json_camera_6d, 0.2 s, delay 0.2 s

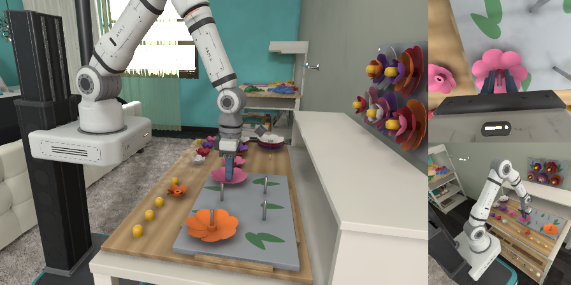R 47 95 794, -1 95 32, -20 31 -93, 21. Base. Camera 1148, 1 -95 -32
{"arm": {"position": [0.047, 0.095, 0.794], "rotation": [0.980, 0.073, -0.187, -0.201, 0.308, -0.930], "gripper": 0.021}, "base": [0.000, 0.000, 0.000]}

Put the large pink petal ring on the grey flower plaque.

{"arm": {"position": [0.047, 0.095, 0.795], "rotation": [0.979, 0.071, -0.188, -0.201, 0.307, -0.930], "gripper": 0.036}, "base": [0.000, 0.000, 0.000]}
